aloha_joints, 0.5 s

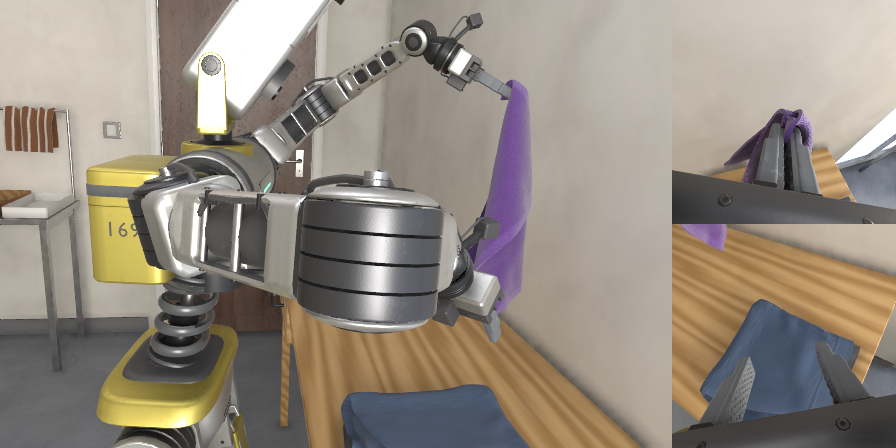R joints 105 54 -110 131 -115 43 -139, 421 -81 1057, 45 50 -74, 75 -67 0, 60. L joints 135 60 -98 94 93 -61 23, 549 278 1391, 85 -25 -47, -28 -96 0, 4. Torso joints 474. Base. Camera 209 -754 1363, 1 97 -24, 100 0 5
[2.358, 1.052, -1.713, 1.641, 1.626, -1.064, 0.393, 0.03, 1.826, 0.943, -1.919, 2.282, -2.014, 0.749, -2.430, 0.54, 0.474, 0.000, 0.000, 0.000]

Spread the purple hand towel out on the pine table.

[2.359, 1.052, -1.714, 1.642, 1.624, -1.064, 0.397, 0.01, 1.827, 0.943, -1.919, 2.283, -2.013, 0.749, -2.430, 0.54, 0.474, 0.000, 0.000, -0.042]
